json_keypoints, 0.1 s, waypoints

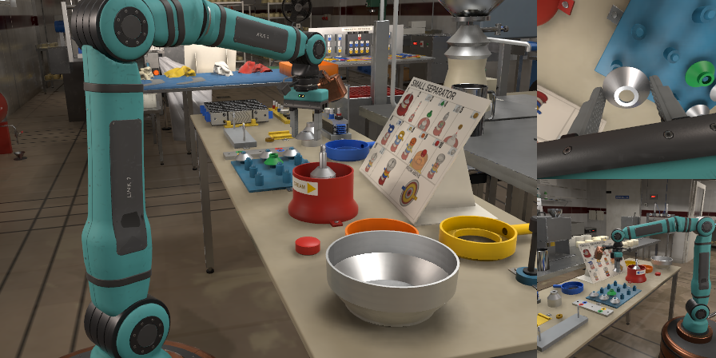R 637 126 126, 0 1 -100, -40 92 1, 57. Camera -234 -986 445, 53 79 -30, 83 -56 -3
{"arm": {"points": [636.9, 125.0, 245.7, 652.5, 90.7, 125.4, 621.8, 161.3, 126.0]}}

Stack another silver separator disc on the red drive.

{"arm": {"points": [573.8, 2.7, 297.0, 588.3, -30.6, 177.1, 559.7, 35.8, 177.0]}}
